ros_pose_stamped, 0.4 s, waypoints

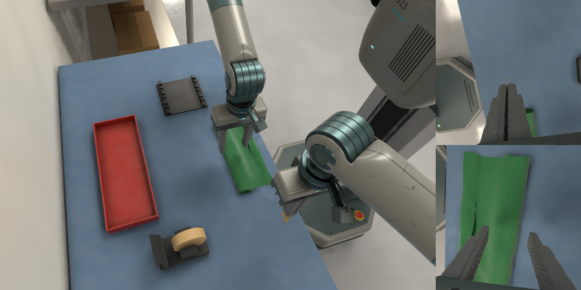R 547 22 69, 0 0 -100, 100 0 0, 60. L 513 271 173, 0 0 -100, 100 0 0, 2. Base. Camera 755 428 756, -20 -51 -84, -95 30 5
right_pose: {position: {x: 0.5470, y: 0.0221, z: 0.0687}, orientation: {x: 0.707, y: 0.707, z: 0.001, w: 0.000}}
right_gripper: {position: 0.0598}
left_pose: {position: {x: 0.5128, y: 0.2707, z: 0.1726}, orientation: {x: 0.707, y: 0.707, z: 0.000, w: 0.001}}
left_gripper: {position: 0.0015}
base: {forward: 0.0000, left: 0.0000, turn_left: 0.000}

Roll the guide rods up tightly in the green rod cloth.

right_pose: {position: {x: 0.5445, y: 0.0208, z: 0.0327}, orientation: {x: 0.707, y: 0.707, z: 0.001, w: 0.001}}
left_pose: {position: {x: 0.5127, y: 0.2711, z: 0.1727}, orientation: {x: 0.705, y: 0.709, z: 0.000, w: 0.001}}
left_gripper: {position: 0.0000}
base: {forward: -0.0003, left: 0.0000, turn_left: 0.000}
